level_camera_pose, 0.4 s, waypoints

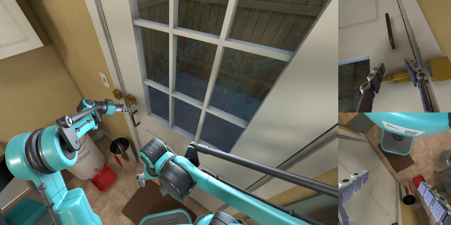R -45 645 199, 0 100 0, -98 0 -17, 116. L -288 647 646, 44 64 63, -82 0 57, 52. Camera 1791, 0 73 68, 100 0 0
R489661300500600500402500483116 L428662411544564563418500557052

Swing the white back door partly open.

R489678300500600500402500483116 L428678412
